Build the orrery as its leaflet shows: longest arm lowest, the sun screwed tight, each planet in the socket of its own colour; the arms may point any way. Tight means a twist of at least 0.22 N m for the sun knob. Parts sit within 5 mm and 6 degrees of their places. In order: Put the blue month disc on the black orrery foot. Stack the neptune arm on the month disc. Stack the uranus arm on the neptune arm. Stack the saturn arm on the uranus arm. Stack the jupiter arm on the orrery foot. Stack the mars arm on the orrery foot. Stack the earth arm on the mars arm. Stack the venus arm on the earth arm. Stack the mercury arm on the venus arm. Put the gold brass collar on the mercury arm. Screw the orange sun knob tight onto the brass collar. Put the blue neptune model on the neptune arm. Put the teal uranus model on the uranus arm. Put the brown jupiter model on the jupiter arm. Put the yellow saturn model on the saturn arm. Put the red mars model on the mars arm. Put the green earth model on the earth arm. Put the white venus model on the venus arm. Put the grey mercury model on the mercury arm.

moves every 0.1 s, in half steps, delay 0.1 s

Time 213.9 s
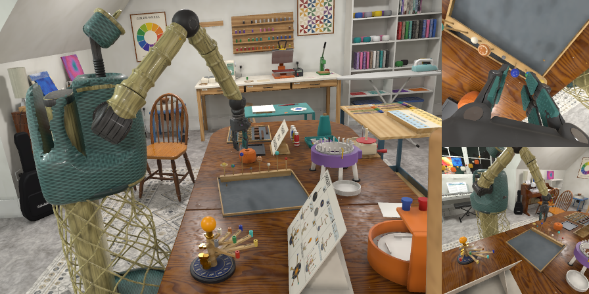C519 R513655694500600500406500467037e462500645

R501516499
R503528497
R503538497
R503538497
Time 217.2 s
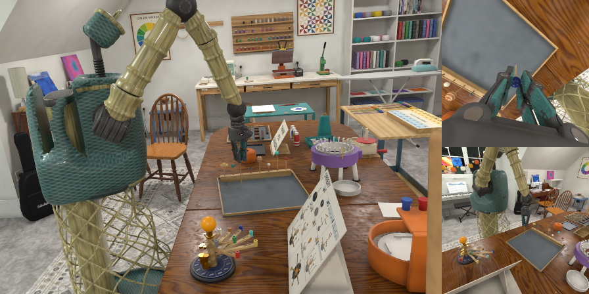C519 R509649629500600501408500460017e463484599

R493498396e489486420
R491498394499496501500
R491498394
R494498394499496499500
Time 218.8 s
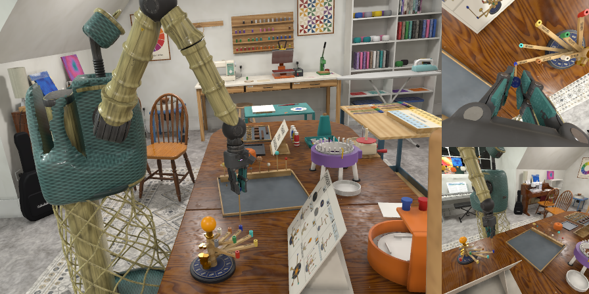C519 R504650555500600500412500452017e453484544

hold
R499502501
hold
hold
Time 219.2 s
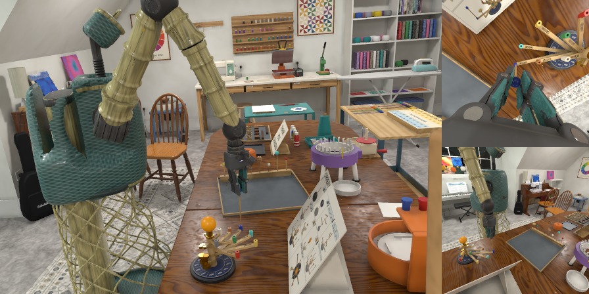C519 R504650555501600500412500452017e453484545

hold
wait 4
R496504504
R493506507500500497500
R492508506498500496500
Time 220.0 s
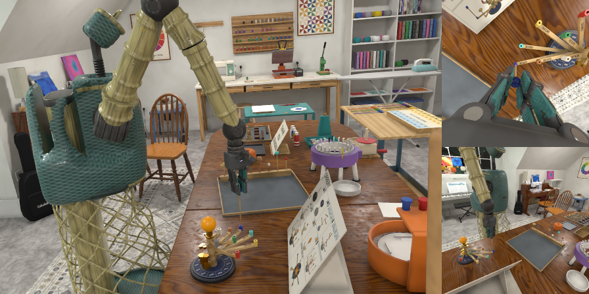C519 R503651555501600500412501452017e453484546

R493508505
R496508504
R499508501
R500508500
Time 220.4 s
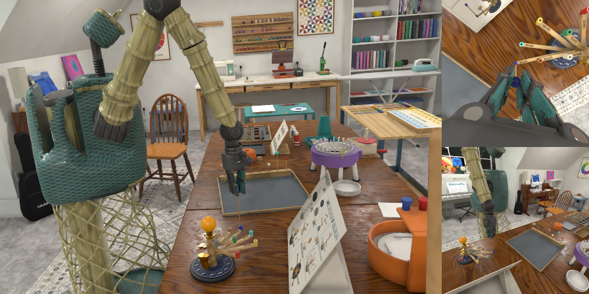C519 R503652556502600499412502452017e455484548

R500510500
R499510501
R499508501
R499506501
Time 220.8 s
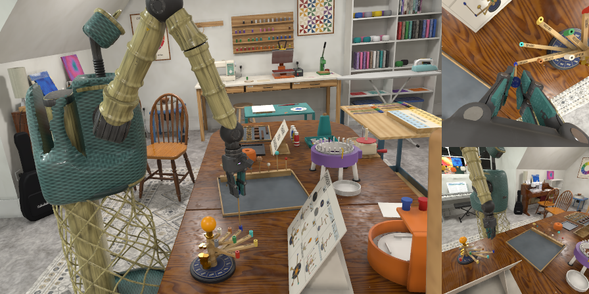C519 R503653556502600499412502452017e456485549

hold
hold
R500504500500500500500
R500506500
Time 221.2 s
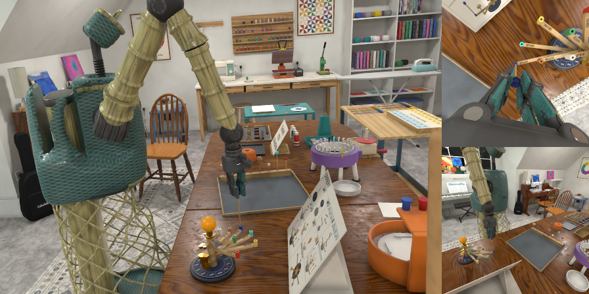C519 R503654556503600499412502452017e457485549

R499512501
R500518503
R500518503
R500514500500500500515
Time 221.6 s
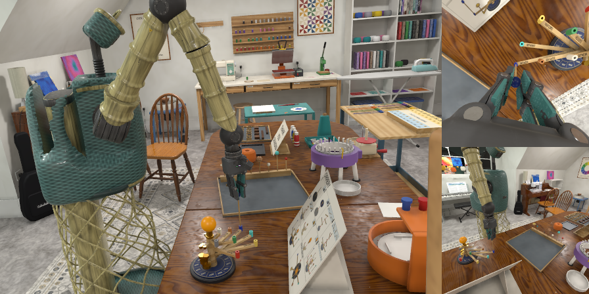C519 R503657556503600499412502452017e460487550

hold
hold
hold
hold
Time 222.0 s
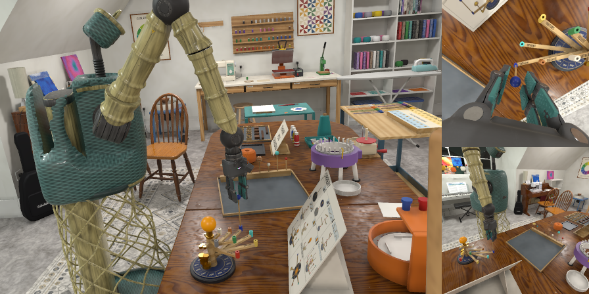C519 R503658556503600499412502452032e460487550

hold
R499502501
R499496501
R499482501
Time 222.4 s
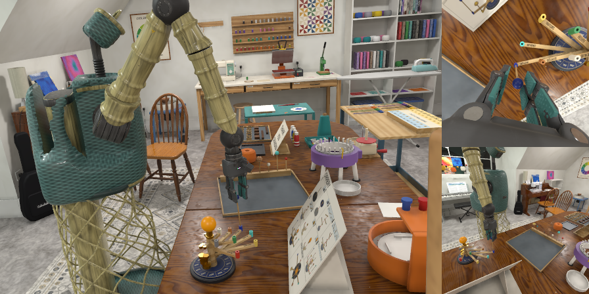C519 R503657556503600499412502452032e460487550

R500468503500500500507
R502458510
R510460528e463476499
R521478551500498500500
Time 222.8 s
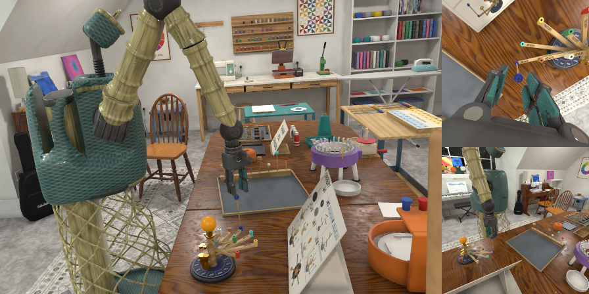C519 R504648560503600500412502452039e453482550

R530498574
R540506593
R544506603501498501500
R543506604501496501500
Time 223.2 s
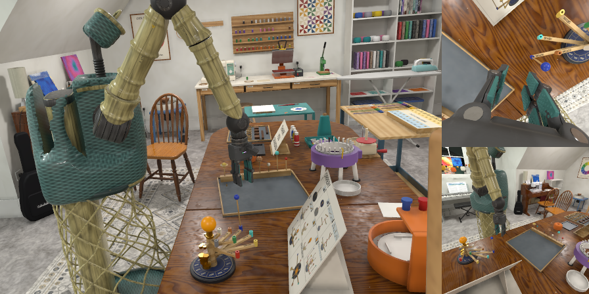C519 R511649578502600499413501451039e460483563

R541508603e532512559
R541508603e529514557
R543506604501498499500e527514557
R543506604
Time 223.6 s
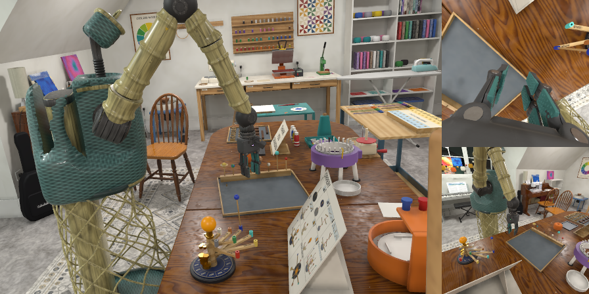C519 R521650600502600499414501449039e467486578

R543506604501498501500
R543506604501498501500
R543508604
R543508604501498499500e524526554
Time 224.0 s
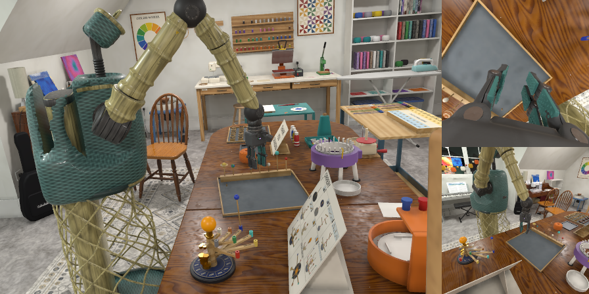C519 R531651626501600499414500448039e473492593

R543506604501496499500
R543506601
R541508603503498500500
R543508604
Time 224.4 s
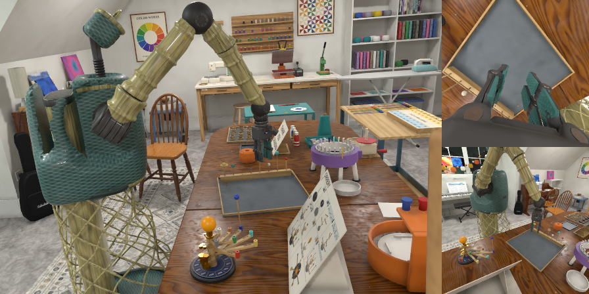C519 R540653648501600500415500447039e479498606

R543506604500498500500e521536554
R541506603500498500500
R541508603
R543508604503498500500
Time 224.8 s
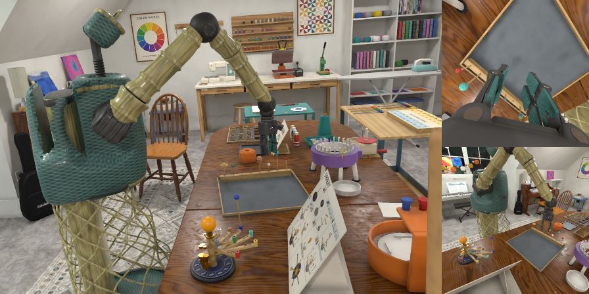C519 R548654668500600499416500446039e483508619

R544506603501496499500
R543506601
R538508595501498499500e516550547
R530510577
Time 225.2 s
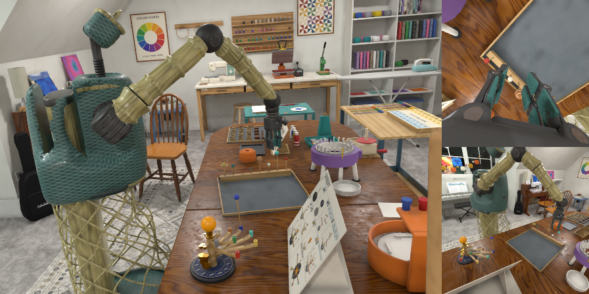C519 R557655690500600499417499444039e487519632

R522514553
R513518528
R503518511
hold
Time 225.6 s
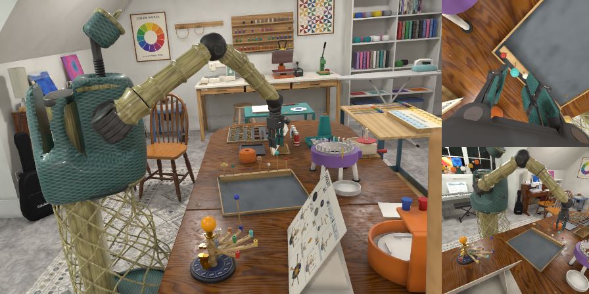C519 R560658698500600500417500444039e489526637

hold
hold
hold
hold
R501514499
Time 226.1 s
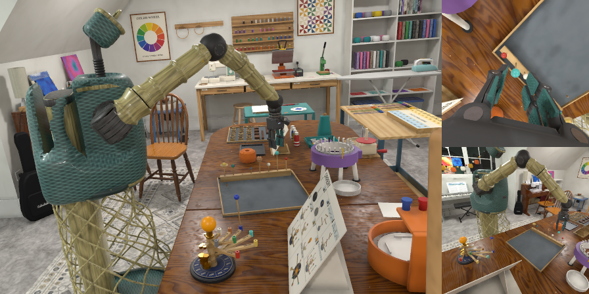C519 R560658698500600500417500444039e489525637

R503528497
R503538497
R501538499
R499532499
